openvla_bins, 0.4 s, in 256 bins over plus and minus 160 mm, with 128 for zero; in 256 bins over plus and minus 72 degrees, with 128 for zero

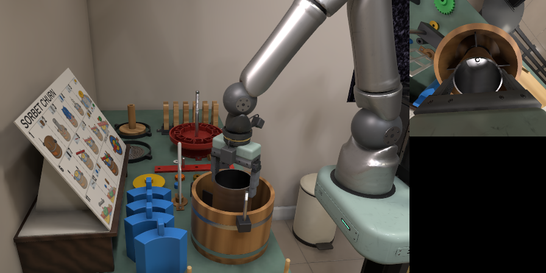R 72 120 868, -3 91 41, 80 27 -54, 100. Base. Camera 632, 3 -91 -41

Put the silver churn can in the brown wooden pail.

128 133 131 128 128 128 207 128 128 128
